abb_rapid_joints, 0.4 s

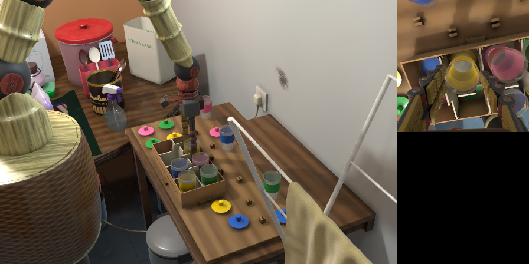R joints -23 31 43 84 2 21 23, 525 215 129, -1 1 -100, -3 -100 -1, 55. Torso joints 418. Base. Camera 253 -1132 1085, 18 81 -56, 97 -25 -5
MoveAbsJ [-23.1,31.3,43.3,83.9,2.0,21.3,22.9], vmax, fine, tool0;
g_MoveTo 54.7;
Set_torso [417.8];
Set_base [0.0,0.0,0.0];

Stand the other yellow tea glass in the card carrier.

MoveAbsJ [-23.0,32.5,43.5,83.1,1.9,20.6,22.9], vmax, fine, tool0;
g_MoveTo 69.7;
Set_base [0.0,0.1,0.0];
